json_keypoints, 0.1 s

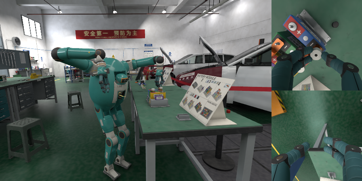R 395 -449 205, 28 -16 -95, -46 84 -28, 31, tips 0 -25 146, 12 24 147, -12 24 147. L 459 176 149, 0 -2 -100, 12 99 -2, 17, tips 0 18 145, 12 -16 147, -12 -17 146. Base. Camera 1101 -1073 378, -58 79 -19, 81 59 -3
{"right": {"points": [361.2, -429.6, 318.4, 406.9, -470.2, 211.9, 383.0, -427.0, 197.6], "thumb": [0.0, -24.9, 145.6], "index": [11.5, 23.8, 146.6], "middle": [-11.5, 23.5, 146.6]}, "left": {"points": [458.6, 178.5, 269.2, 461.3, 194.4, 148.8, 456.7, 157.2, 149.6], "thumb": [0.0, 18.1, 145.0], "index": [11.5, -16.4, 146.5], "middle": [-11.5, -16.6, 146.2]}, "base": [0.0, 0.0, 0.000]}

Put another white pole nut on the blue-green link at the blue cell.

{"right": {"points": [361.5, -429.8, 318.7, 407.2, -470.3, 212.3, 383.4, -427.2, 198.0], "thumb": [0.0, -24.6, 146.0], "index": [11.5, 23.9, 146.5], "middle": [-11.5, 24.4, 146.6]}, "left": {"points": [461.1, 177.8, 269.2, 467.7, 184.0, 149.0, 454.5, 166.2, 149.4], "thumb": [0.0, 9.8, 142.0], "index": [11.5, -9.3, 144.3], "middle": [-11.5, -10.8, 144.3]}, "base": [0.2, 0.1, 0.000]}
